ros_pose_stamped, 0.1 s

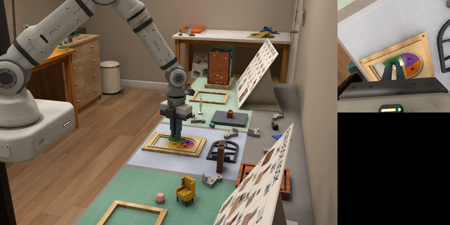R 544 239 31, 0 -1 -100, 94 -33 0, 11. Base. Camera 848 -931 580, -25 90 -36, 96 27 0
pose: {position: {x: 0.5444, y: 0.2393, z: 0.0310}, orientation: {x: 0.815, y: 0.580, z: -0.003, w: 0.002}}
gripper: {position: 0.0106}
base: {forward: 0.0000, left: 0.0000, turn_left: 0.000}

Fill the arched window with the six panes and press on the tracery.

pose: {position: {x: 0.5447, y: 0.2388, z: 0.0289}, orientation: {x: 0.815, y: 0.580, z: -0.003, w: 0.002}}
gripper: {position: 0.0000}
